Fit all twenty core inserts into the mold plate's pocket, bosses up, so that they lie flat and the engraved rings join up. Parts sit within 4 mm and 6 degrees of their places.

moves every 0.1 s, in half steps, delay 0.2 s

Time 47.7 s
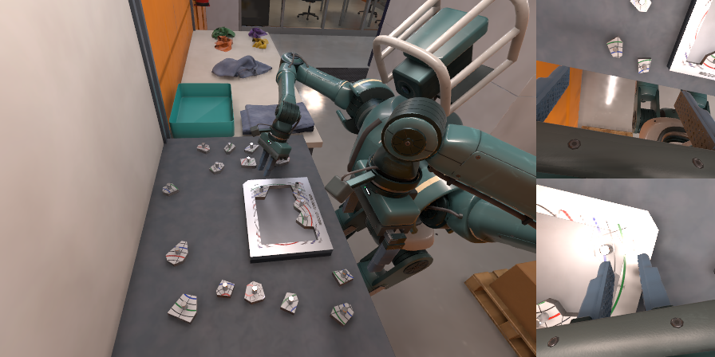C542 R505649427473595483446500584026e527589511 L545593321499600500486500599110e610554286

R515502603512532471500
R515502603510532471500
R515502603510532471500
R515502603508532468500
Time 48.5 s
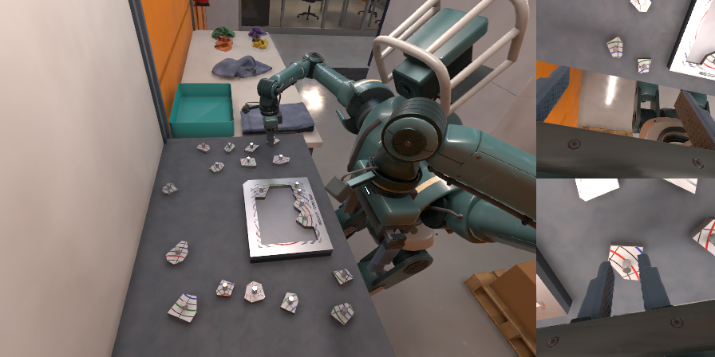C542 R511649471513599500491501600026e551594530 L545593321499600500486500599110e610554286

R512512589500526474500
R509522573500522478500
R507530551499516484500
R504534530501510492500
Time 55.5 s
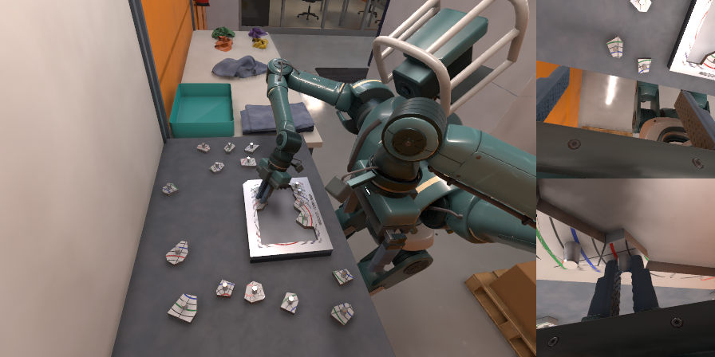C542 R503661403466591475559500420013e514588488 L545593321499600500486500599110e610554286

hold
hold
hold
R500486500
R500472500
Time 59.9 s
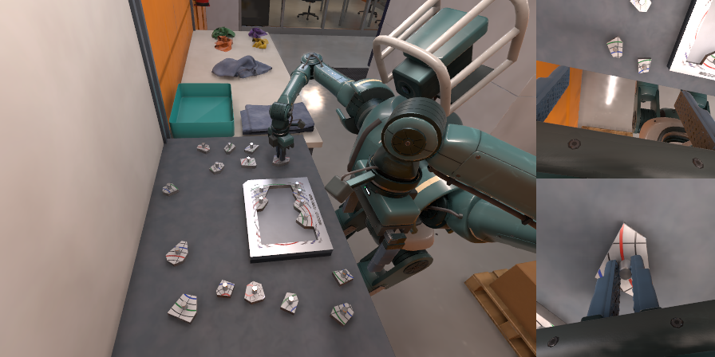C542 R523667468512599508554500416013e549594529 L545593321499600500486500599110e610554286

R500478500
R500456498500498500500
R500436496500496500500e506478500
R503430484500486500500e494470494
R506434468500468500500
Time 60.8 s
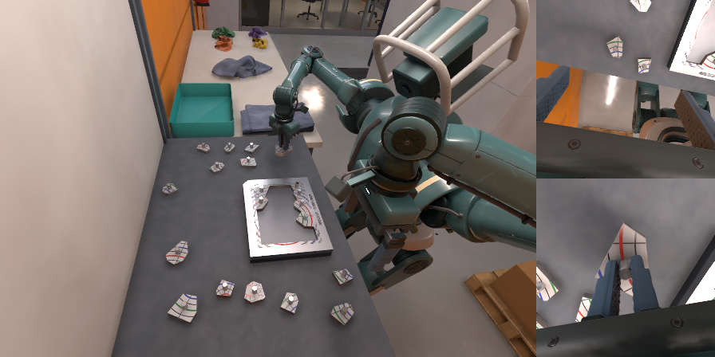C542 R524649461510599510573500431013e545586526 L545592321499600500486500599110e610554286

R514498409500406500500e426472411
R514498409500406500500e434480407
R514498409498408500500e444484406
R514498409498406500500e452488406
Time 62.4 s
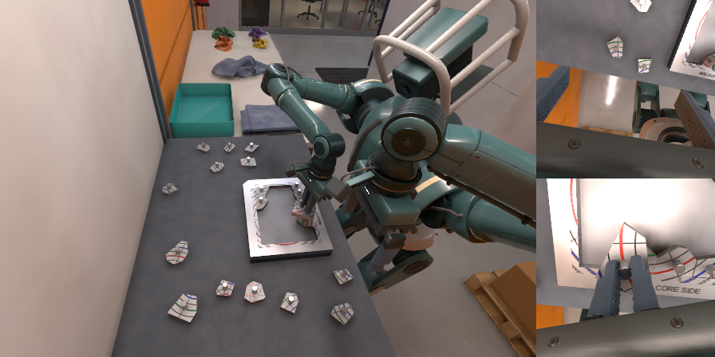C542 R537647382488599493450500587013e511581453 L545593321499600500486500599110e610554286

R504520478498478502500
R503530492500492500500
R502532500
R500526502500500500500
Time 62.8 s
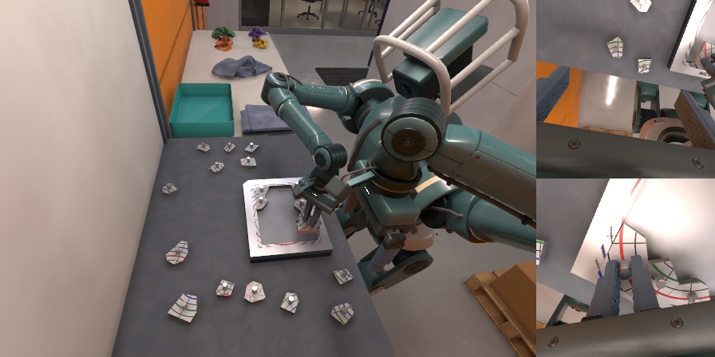C542 R538650372491599489424500565013e512585446 L545593321499600500486500599110e610554286

R500514502
R500504500
hold
hold
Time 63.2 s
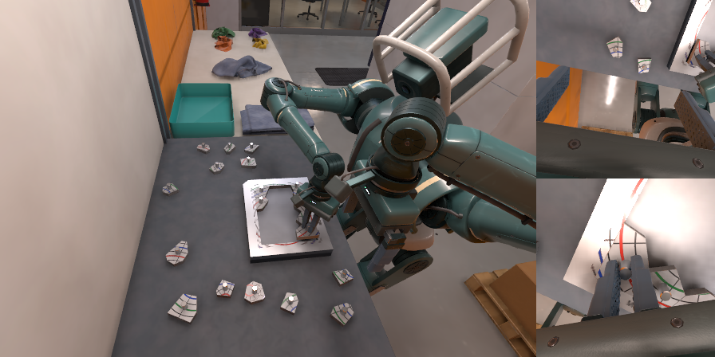C542 R538656372491599489423500564013e511588445 L545593321499600500486500599110e610554286

hold
R500504502
R500508502
R500510502
R500510502
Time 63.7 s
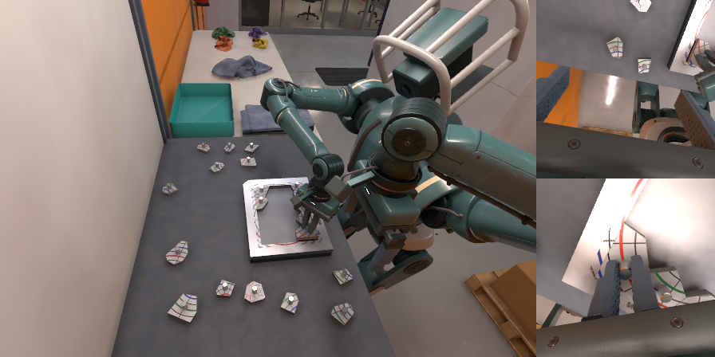C542 R538657372491599489423500564013e511588445 L545593321499600500486500599110e610554286

R502512500
R504514500
R504514500
R502510500
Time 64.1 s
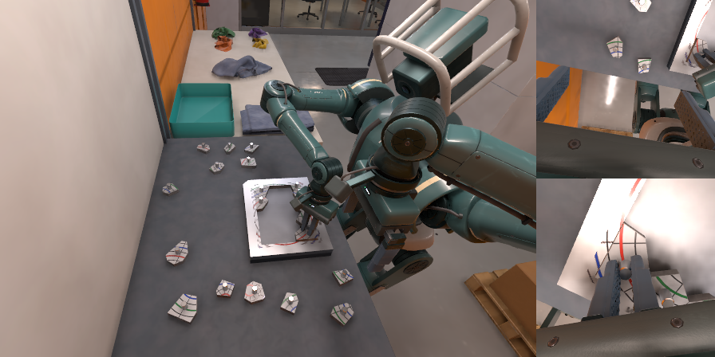C542 R538660372491599489423500564013e511590445 L545593321499600500486500599110e610554286

hold
hold
R500504500500500500513
hold
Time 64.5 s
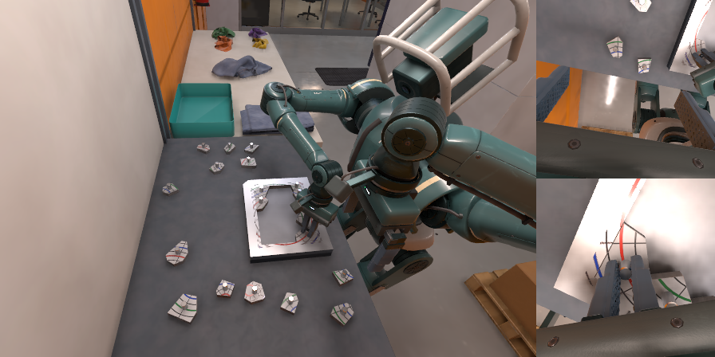C542 R538662373491599489423500564013e511591444 L545592321499600500486500599110e610554286

hold
hold
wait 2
R500484500
R500468500
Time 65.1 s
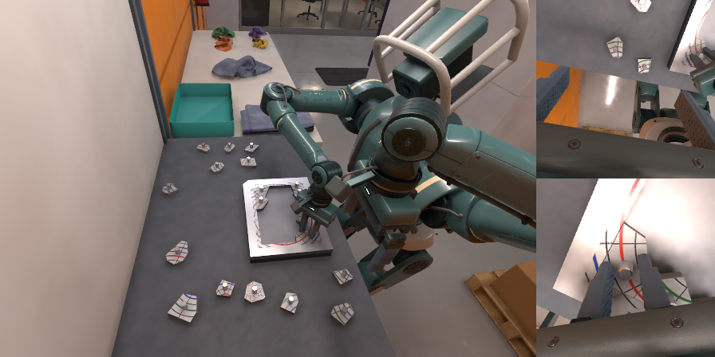C542 R538662372491599489423500564026e511591444 L545593321499600500486500599110e610554286

R498454506500502500500
R493448518500508500500e500466524
R483456539500520498500e499466542
R474474562502532498500
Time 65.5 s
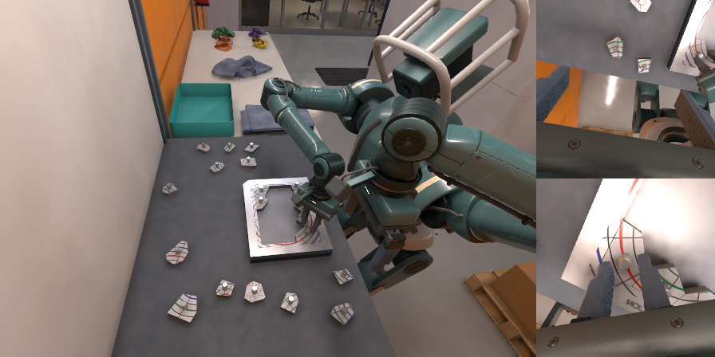C542 R538655373491599489424500565026e511588446 L545593321499600500486500599110e610554286

R462488590502546496500
R456498607502554496500
R452502617504558496500
R452500619504560496500
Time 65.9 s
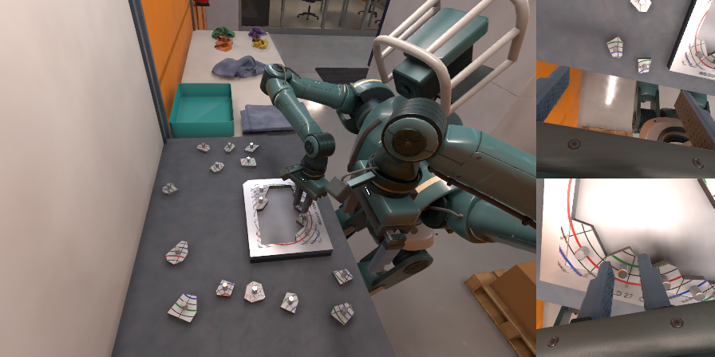C542 R531649389491599493446501584026e510583460 L545593321499600500486500599110e610554286

R452500617502560496500
R450502619502560496500e544502623
R450502621502562496500e554504616
R452500617500560496500e561514606
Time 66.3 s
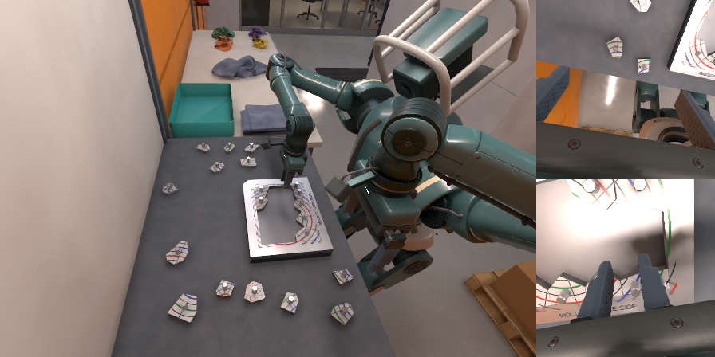C542 R521650415491600498488501599026e515584487 L545593321499600500486500599110e610554286

R450500617500560496500e567516599
R450500619500560496500e572516587
R452500617500560496500
R452500617498560496500
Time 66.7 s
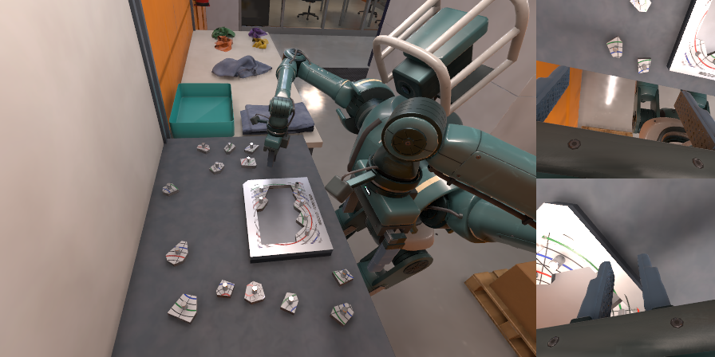C542 R510650442495600501534500594026e528586511 L545593321499600500486500599110e610554286

R450500619498560496500
R450502617498558496500
R457510603498552498500
R464518588500544500500
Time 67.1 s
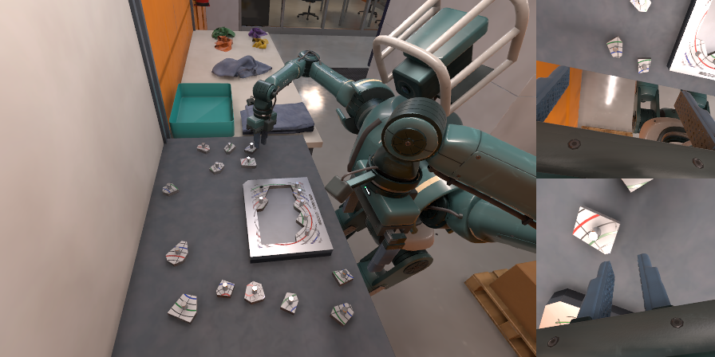C542 R500650468499600501573500569026e544591526 L545592321499600500486500599110e610554286

R474528562500530500500
R483536539500520500500
R491532517
R498524504
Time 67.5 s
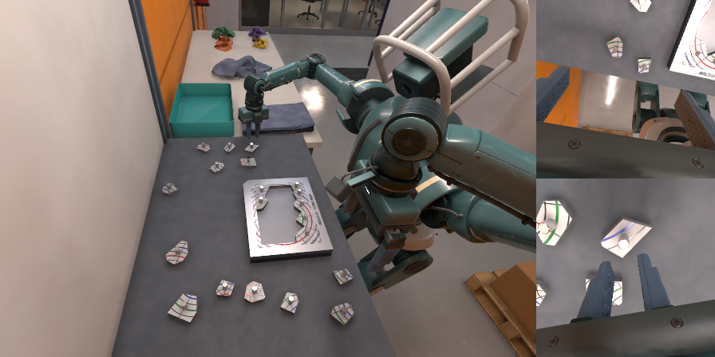C542 R493655485500600500589500545026e552595531 L545592321499600500486500599110e610554286

R500512498e498494498
hold
hold
R500500500
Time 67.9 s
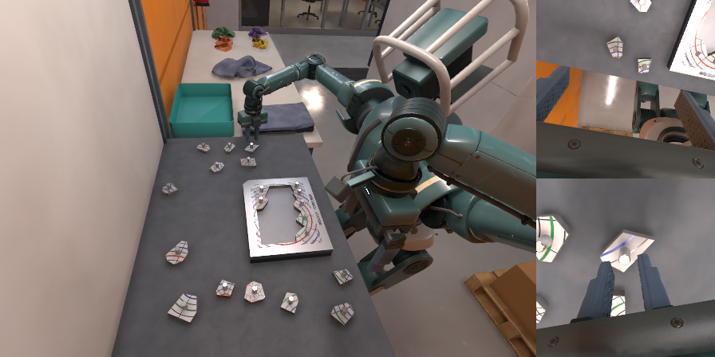C542 R493659486500600500590500543026e552595531 L545593321499600500486500599110e610554286

R500502500
R498514500
R498526498
R498532498
R500530500
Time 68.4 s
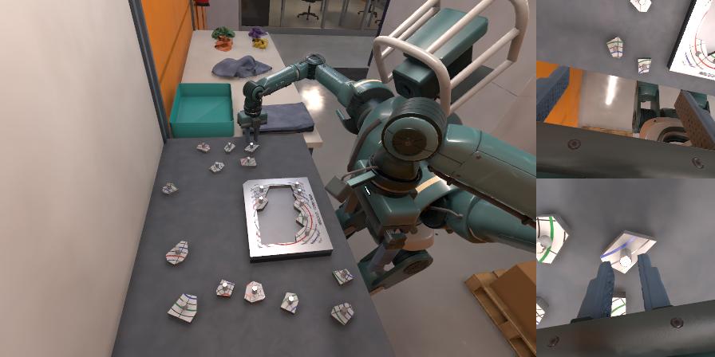C542 R492661486500600500590500543026e552595531 L545592321499600500486500599110e610554286

R500524500
R500514500
R500506500
hold
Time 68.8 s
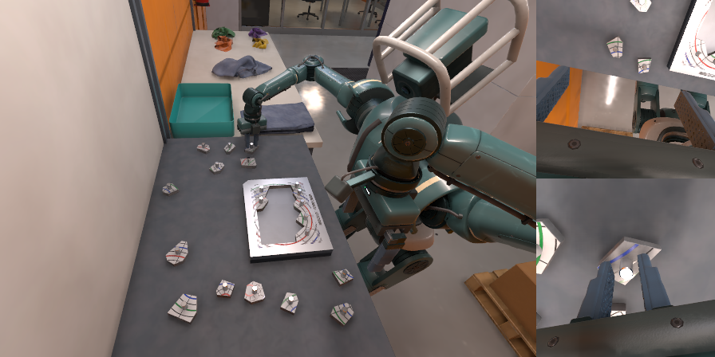C542 R492667486500600500590500543026e551597530 L545592321499600500486500599110e610554286

hold
R500500500500500500474
hold
hold
hold
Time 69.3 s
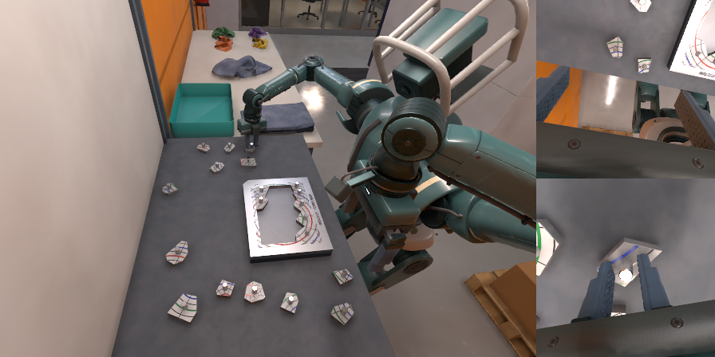C542 R492667486500600500590500543021e551597530 L545593321499600500486500599110e610554286

R500498500
R500486500
R500468500
R500448496
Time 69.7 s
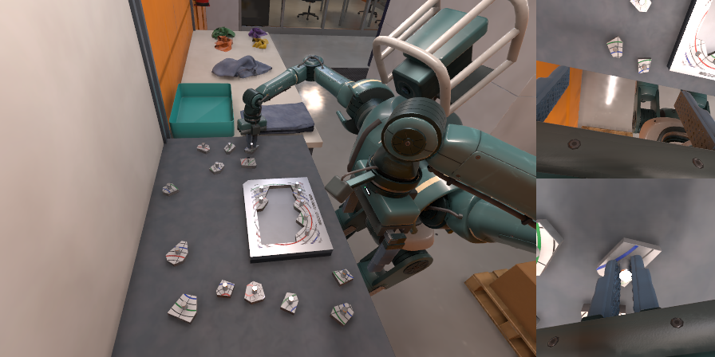C542 R492667486500600500590500543013e551597530 L545593321499600500486500599110e610554286

R505434492500494500500
R511432479500480500500
R519440463500464500500
R528460440500444500500
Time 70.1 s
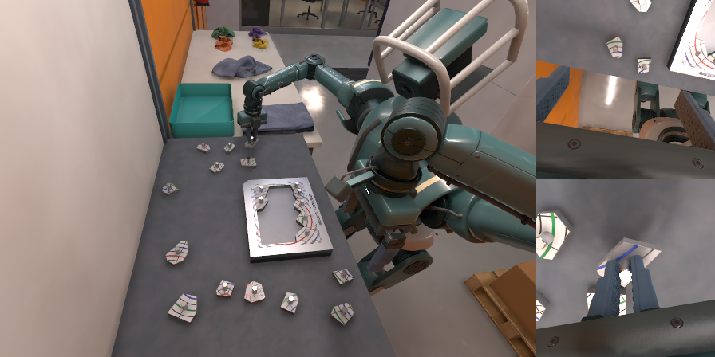C542 R493657485500600500590500545013e552595531 L545592321499600500486500599110e610554286

R537480422500426500500e475480484
R542492411502416500500
R545496407500412500500
R547498405500408500500
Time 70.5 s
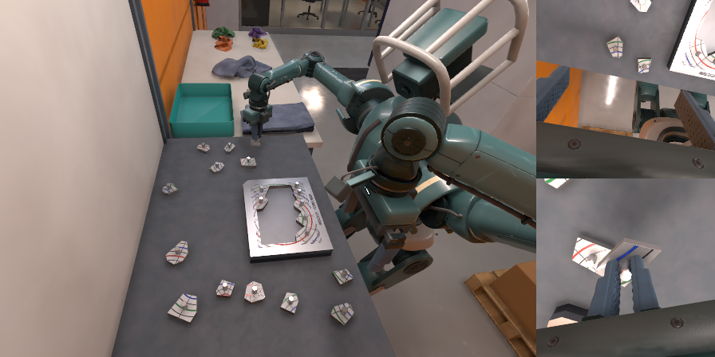C542 R499648472500600500564500577013e549592529 L545593321499600500486500599110e610554286

R547498405500408500500
R547500405500410500500
R547500405500410500500e440482442
R547498405500410500500e439480430
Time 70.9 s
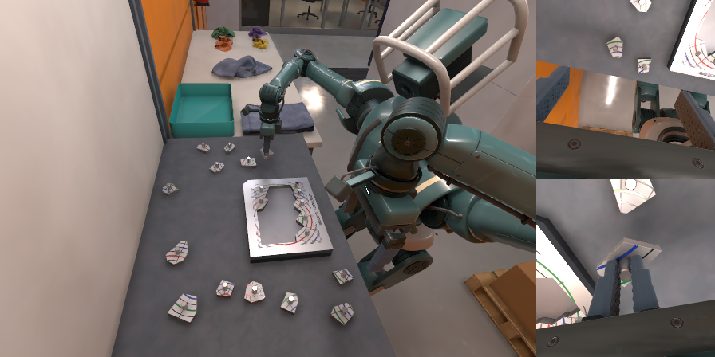C542 R508648452499600500500500600013e538589521 L545592321499600500486500599110e610554286

R547498407500412500500e441484426
R540498421500422500500e451492428
R532500436498438500500e464494441
R523510455498458498500
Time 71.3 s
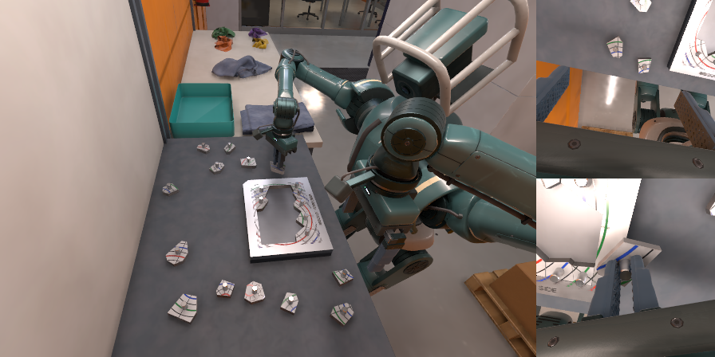C542 R519648431500600500437499577013e524585506 L545593321499600500486500599110e610554286

R512518473500474500500
R505526488500488500500
R502532498
R500528500
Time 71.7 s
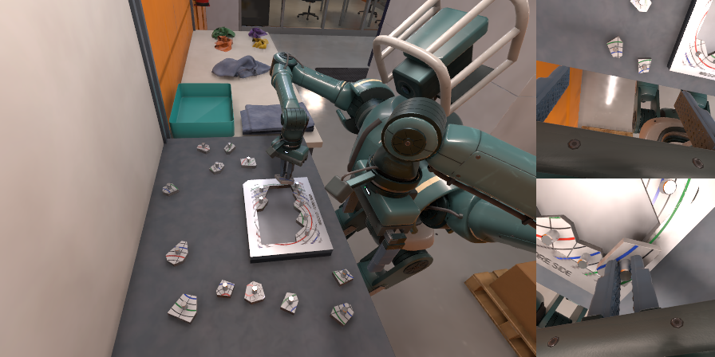C542 R524650420500600500413500550013e518586495 L545593321499600500486500599110e610554286

R500520500
R500510500
hold
hold
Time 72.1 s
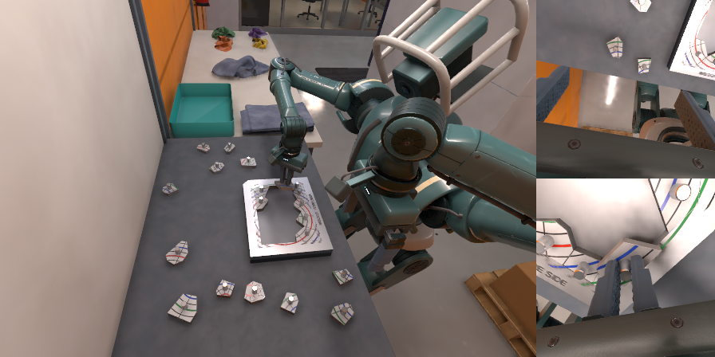C542 R524656420500600500413500549013e517589494 L545593321499600500486500599110e610554286

R500502502
R500506502
R502510502
R502512502
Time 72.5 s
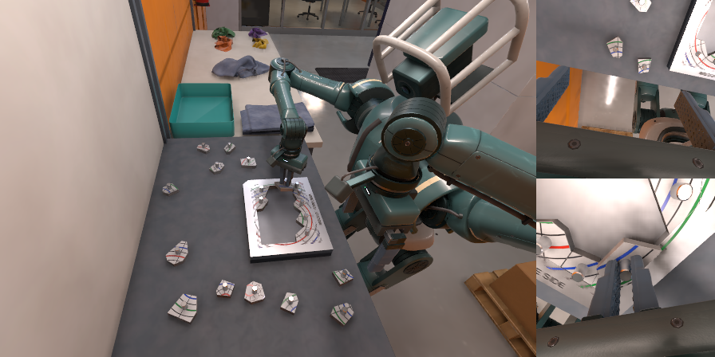C542 R524657420500600500413500549013e517589494 L545593321499600500486500599110e610554286

R502514502
R502514502
R502514502
R502510500
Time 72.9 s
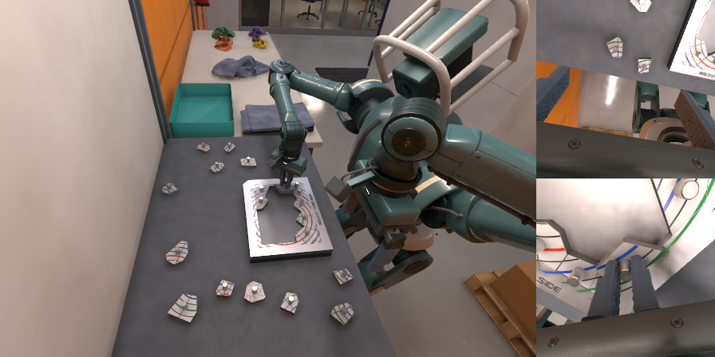C542 R524660421500600500413500549013e517591494 L545593321499600500486500599110e610554286

R500506500
hold
hold
R500502500500500500513
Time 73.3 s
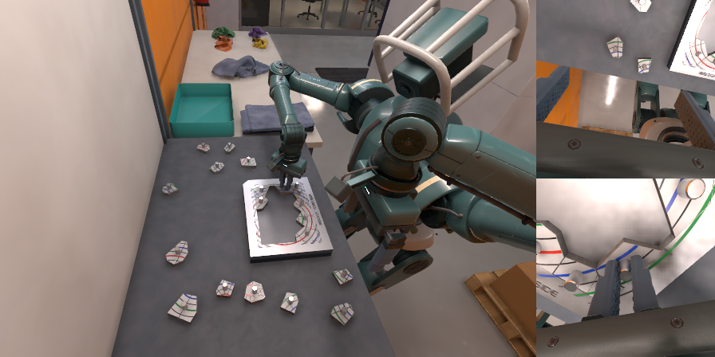C542 R525662421500600500413500549013e516592494 L545592321499600500486500599110e610554286

hold
hold
hold
hold
hold
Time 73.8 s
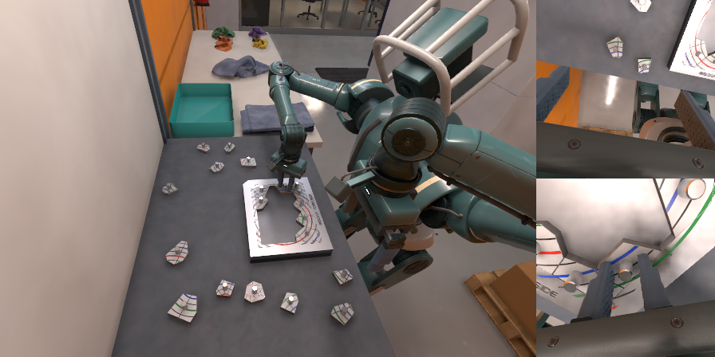C542 R524663421500600500413500549026e516593494 L545593321499600500486500599110e610554286

R500486500
R500470502
R498456506500504500500
R491450511500512500500e513468515
R478458525500530500500
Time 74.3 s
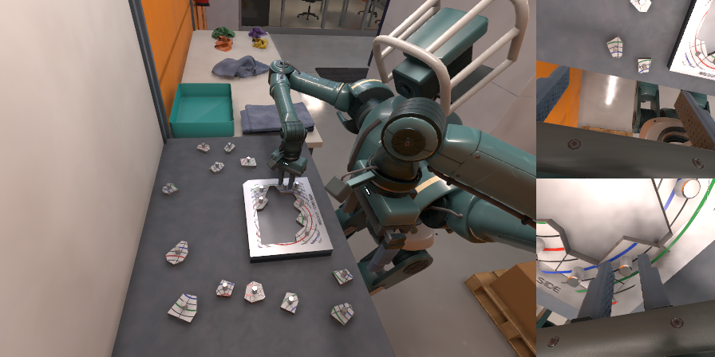C542 R524659421500600500413500549026e517591495 L545593321499600500486500599110e610554286

R465472542500548500500
R450486559500568500500
R439496570500584500500
R434500578500592500500e544502557
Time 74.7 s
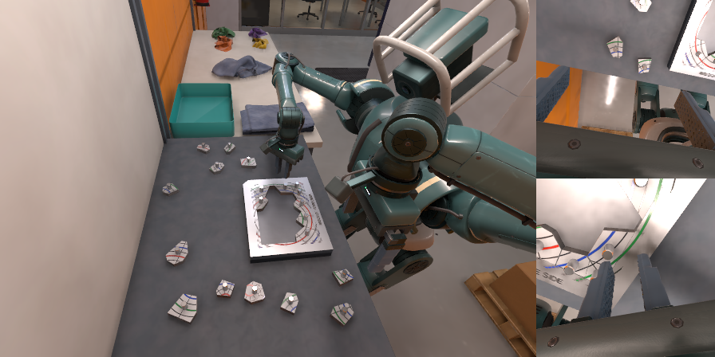C542 R520650426500600500426500567026e521586501 L545593321499600500486500599110e610554286

R432500582500594500500
R432500582500594500500
R434502578500590500500
R439510570500582500500
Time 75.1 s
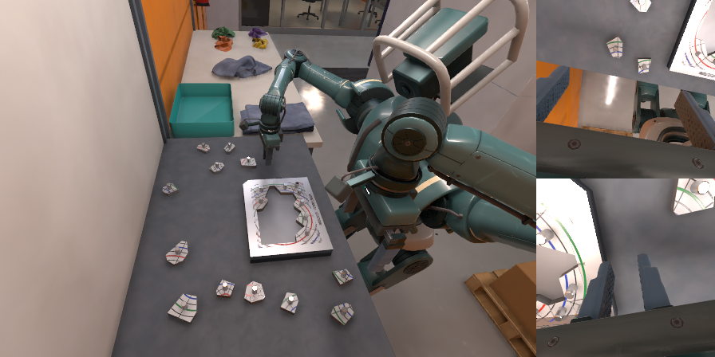C542 R506650443500600500485500599026e531588514 L545592321499600500486500599110e610554286

R450520559500568500500
R465530540500548500500
R480534525500528500500
R491532511502514500500e500506502
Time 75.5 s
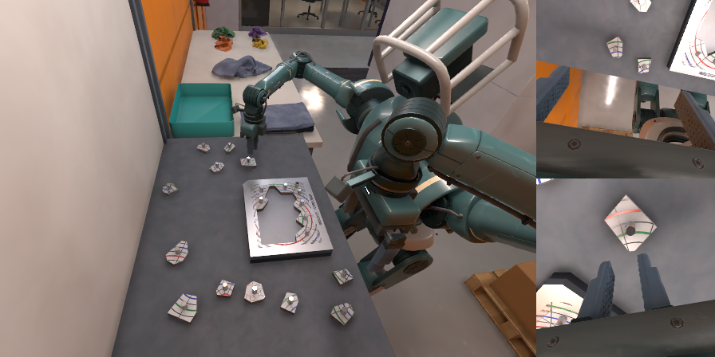C542 R493652459500600499546500589026e536591520 L545593321499600500486500599110e610554286

R498524502e498502500
R500512498e498498498
hold
hold
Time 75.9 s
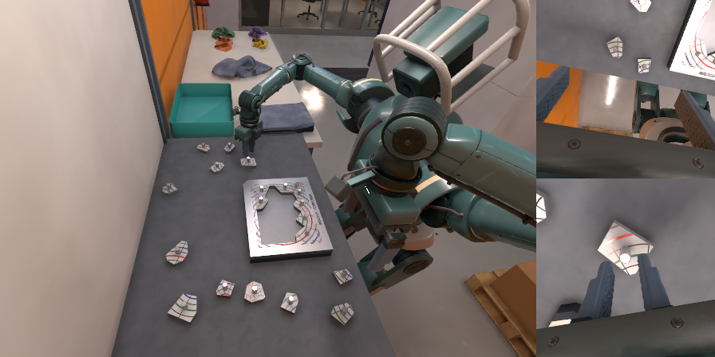C542 R490659462500600500558500582026e536593520 L545592321499600500486500599110e610553285

hold
R498512500
R498526500
R500532500
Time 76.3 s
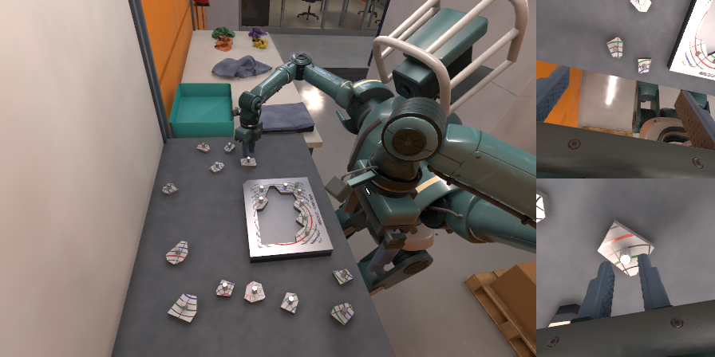C542 R490659462500600500557500582026e536592520 L545592321499600500486500599110e610554286

R500530500
R500522500
R500514500
hold
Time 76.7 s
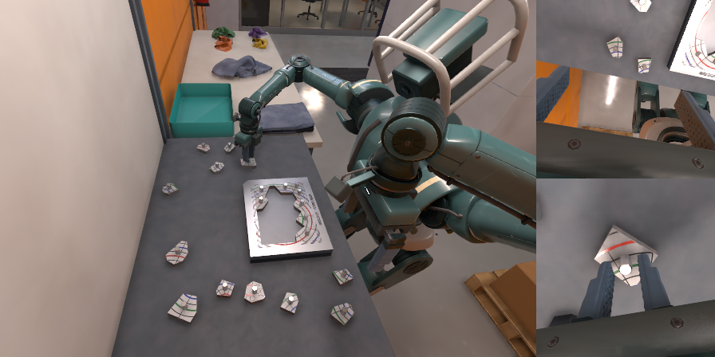C542 R490665462500600500557500582026e535594520 L545592321499600500486500599110e610554286

R500502500
hold
hold
R500500500500500500474
hold
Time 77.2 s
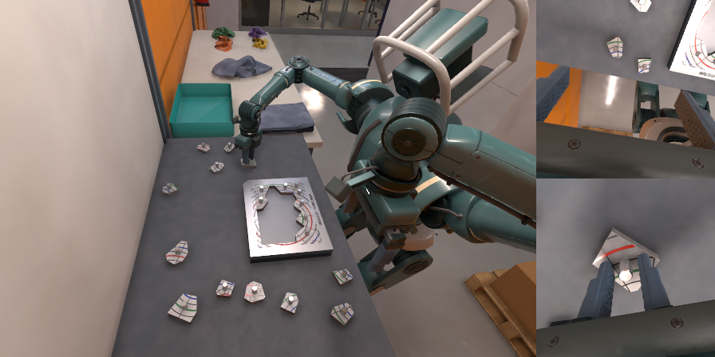C542 R490667462500600500557500582026e535595520 L545593321499600500486500599110e610554286

hold
hold
R500496500
R500486500
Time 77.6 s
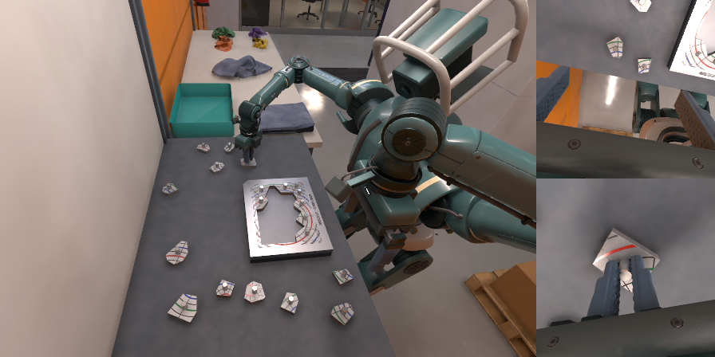C542 R490667462500600500557500582013e535595520 L545593321499600500486500599110e610554286

R500470498
R500450496
R501434492500496500500
R506430476500488500500
